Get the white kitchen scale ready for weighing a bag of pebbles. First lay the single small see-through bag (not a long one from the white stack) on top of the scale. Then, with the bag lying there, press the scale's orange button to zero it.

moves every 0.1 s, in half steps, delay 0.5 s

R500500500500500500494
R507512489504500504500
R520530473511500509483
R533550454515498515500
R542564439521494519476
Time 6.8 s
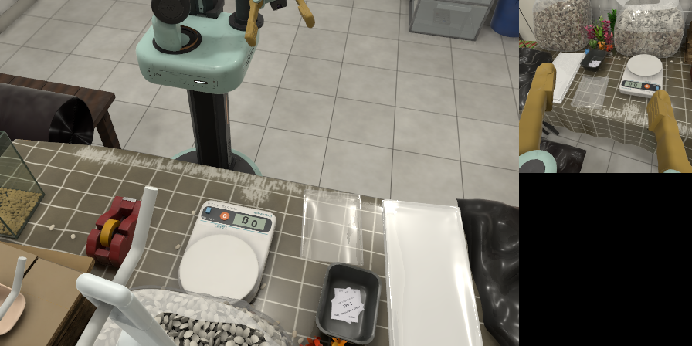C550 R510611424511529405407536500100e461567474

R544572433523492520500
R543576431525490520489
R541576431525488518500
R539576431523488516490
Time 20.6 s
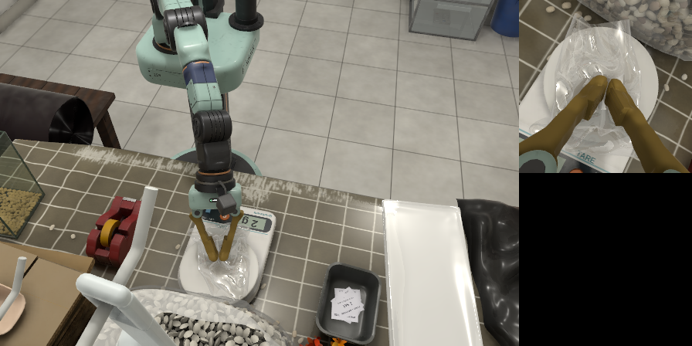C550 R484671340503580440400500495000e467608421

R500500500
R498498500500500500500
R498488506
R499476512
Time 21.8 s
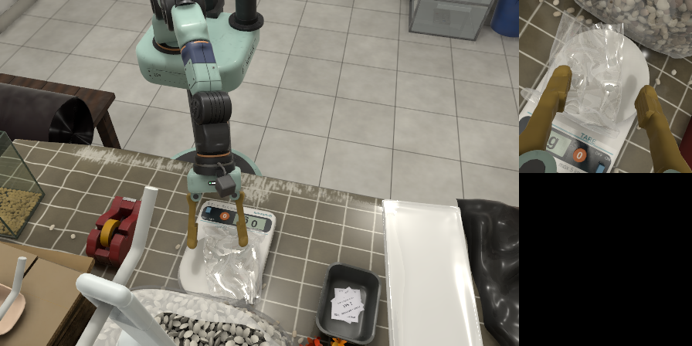C550 R483662344503580440400500495072e467599424

hold
R500500500
R500500504500500500460
R503502520502500500460
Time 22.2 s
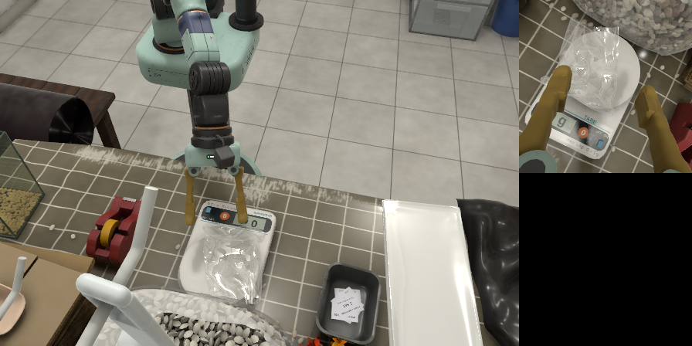C550 R483652349503580440400500495072e466589430

R505504542504502500460
R508510564506502502500
R509520576508502501500
R506544562510502501460
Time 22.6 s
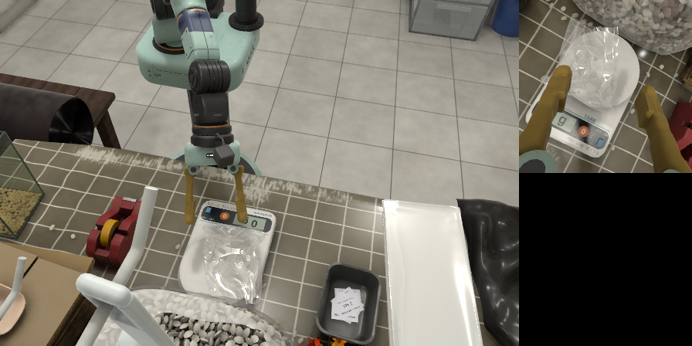C550 R483652349503580440400500495072e466589430

R503568538512502499460
R501576516510502499475
R498566502508502499500
R498550498
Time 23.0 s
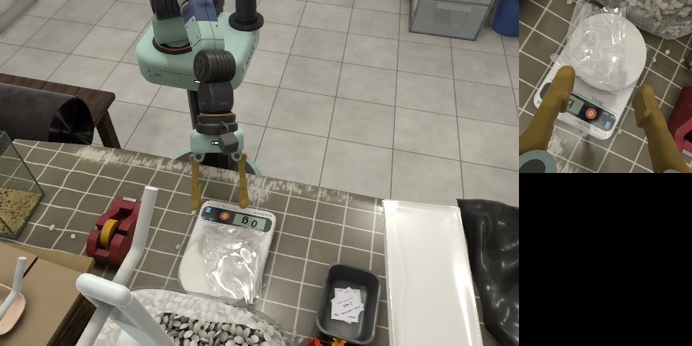C550 R485654361502582442400500496042e467582436

R498534498
R500516498
R500504500
hold
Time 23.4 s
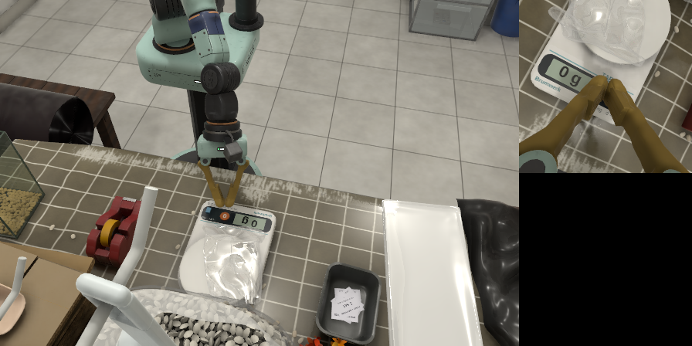C550 R485669365501585448400500498000e469587433

hold
hold
R498504500
R498510498500500502500
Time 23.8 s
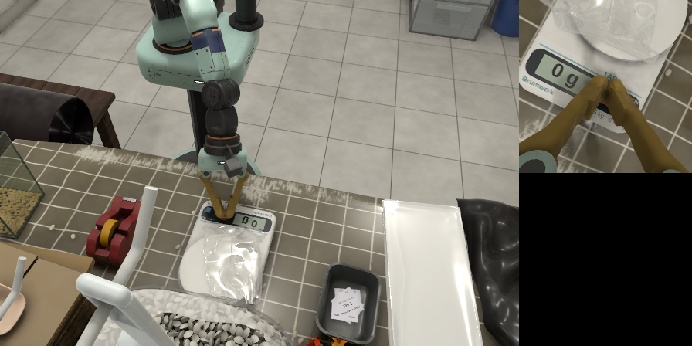C550 R485673364501586448400500498000e469590431

R498512500
R500508500
R500508500
R500508500
R500510500
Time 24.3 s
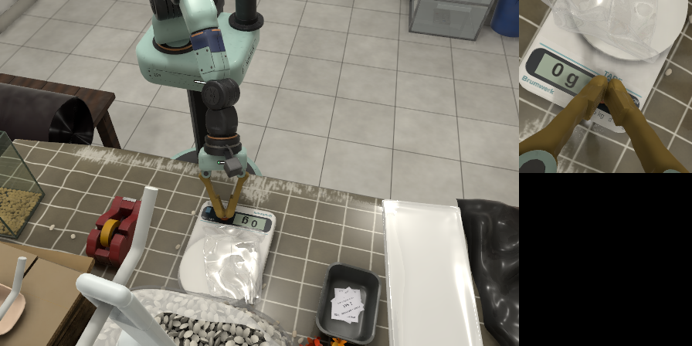C550 R485674365501586449400500498000e469590430

R500510500
R500500500
hold
hold
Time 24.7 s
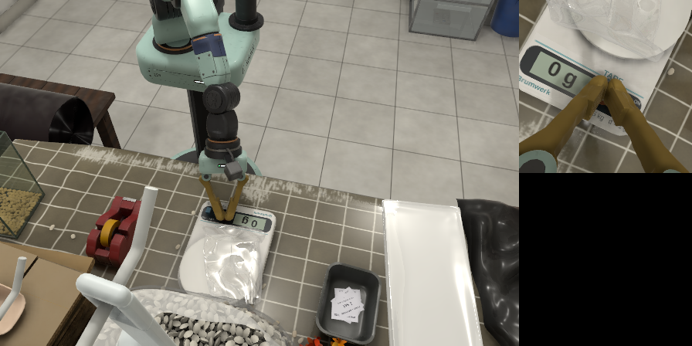C550 R485676365501586449400499498000e470591430

hold
hold
hold
R500490504
